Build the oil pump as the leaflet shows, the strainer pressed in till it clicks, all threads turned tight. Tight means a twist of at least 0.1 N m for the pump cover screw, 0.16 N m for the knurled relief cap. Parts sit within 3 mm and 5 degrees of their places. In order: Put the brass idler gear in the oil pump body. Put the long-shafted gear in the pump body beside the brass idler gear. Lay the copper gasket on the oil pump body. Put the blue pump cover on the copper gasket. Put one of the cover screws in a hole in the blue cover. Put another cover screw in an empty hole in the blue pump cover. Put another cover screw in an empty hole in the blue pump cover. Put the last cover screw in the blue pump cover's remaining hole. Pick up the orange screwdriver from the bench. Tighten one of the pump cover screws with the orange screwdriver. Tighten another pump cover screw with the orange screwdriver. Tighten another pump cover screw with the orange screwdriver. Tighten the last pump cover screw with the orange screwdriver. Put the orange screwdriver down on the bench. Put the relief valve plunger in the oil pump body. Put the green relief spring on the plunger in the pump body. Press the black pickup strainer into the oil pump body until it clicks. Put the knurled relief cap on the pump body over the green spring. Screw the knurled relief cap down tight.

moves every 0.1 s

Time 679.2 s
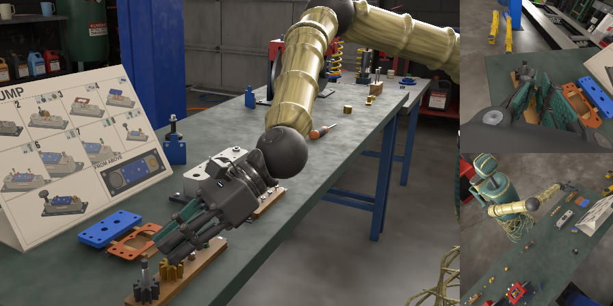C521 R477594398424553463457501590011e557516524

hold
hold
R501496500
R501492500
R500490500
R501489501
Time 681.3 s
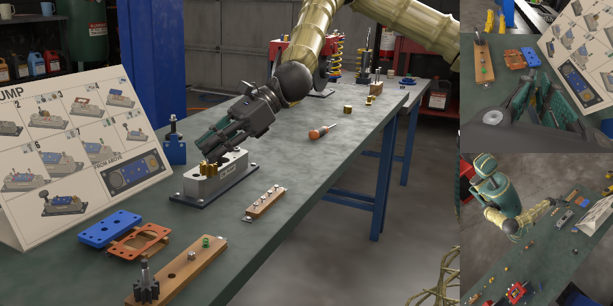C521 R489578468423552462457501590011e578500587

R510493553e531491540
R509493552e531494539
R508494550e532493536
R507496541e527496529
R506500532e520500522
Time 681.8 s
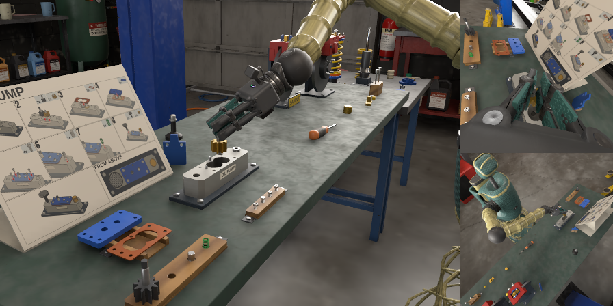C521 R494576493424552462456501590011e594496607

R504505522e512504516
R503509514e506508511
R502507507e502507506
Re500503502
R500500500
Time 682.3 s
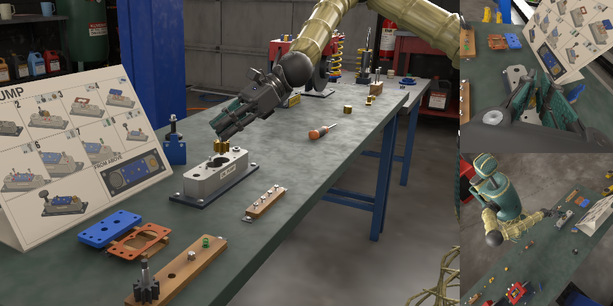C521 R495578499424552463457501590011e598499613

hold
R500500500500501500500
hold
R500500499
R499503499
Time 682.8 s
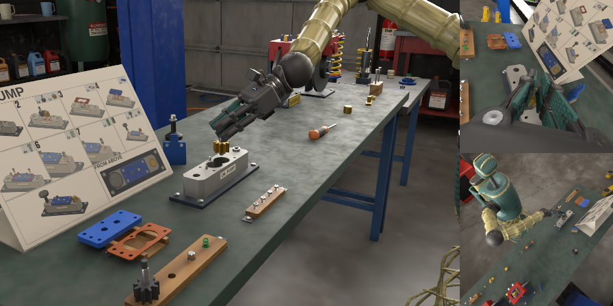C521 R495578499423553463457501590011e597499613

R499505499
R500505499
R500504499
R500504500
R500505500
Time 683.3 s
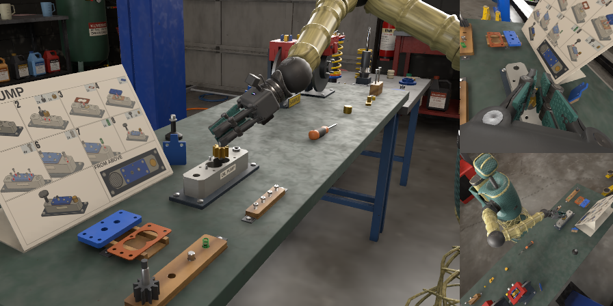C521 R494581498423553463457501590011e596502613

R500505500
R500505499501500500500
R500505499
R501505500
R501505500
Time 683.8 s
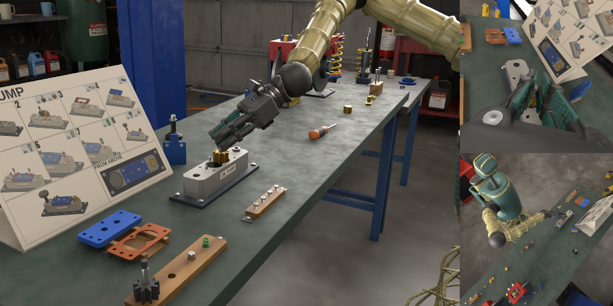C521 R494585498423553464457500590011e595504613

R500505500
R500505500
R500505500
R500505500
R500505499
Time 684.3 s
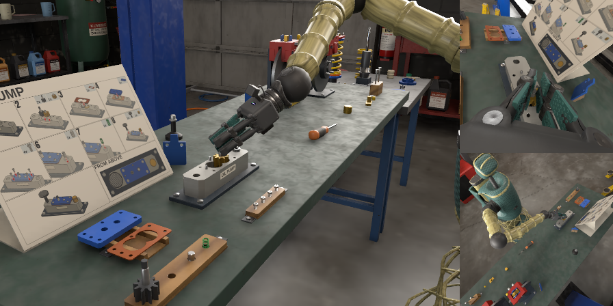C521 R494587498423553464457500590011e594507614

R500505499
R501505500
R501505500
R500504500
hold
